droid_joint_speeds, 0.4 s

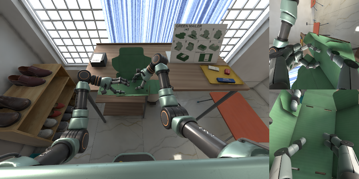R joints 40 -9 70 30 -107 2, 589 -26 802, -5 58 -81, 97 22 9, 47, tips 0 -32 145, 12 30 147, -12 35 147. L joints 23 4 89 73 -101 -68, 516 45 856, -5 -92 -39, -2 39 -92, 71, tips 0 44 145, 12 -44 146, -12 -44 147. Torso joints 586. Base. Head -2 52. Camera 126 -2 1341, 62 -2 -79, -3 -100 0

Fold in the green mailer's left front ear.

[0.00, 0.00, 0.01, 0.00, 0.00, 0.00, 0.76, 0.000, 0.035, -0.006, 0.000, -0.017, -0.004, 0.000, -0.041, -0.006, 0.00, 0.00, -0.01, 0.00, 0.00, -0.01, 0.42, 0.000, 0.000, 0.000, 0.000, 0.000, 0.000, 0.000, 0.000, 0.000, 0.000, 0.000, 0.000, 0.000, 0.00, 0.00]
